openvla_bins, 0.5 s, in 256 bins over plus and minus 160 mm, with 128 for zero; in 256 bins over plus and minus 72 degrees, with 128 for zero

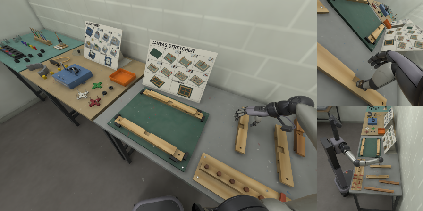R 422 81 614, -1 65 76, -83 -42 36, 54, tips 12 6 104, 17 72 105, 4 73 105, -10 74 103. Base. Head -8 49. Camera 585, 0 -65 -76

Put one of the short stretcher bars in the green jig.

133 128 128 128 126 127 173 128 128 128 128 128 128 128 128 128 128 128 128 128 128 128 128 128
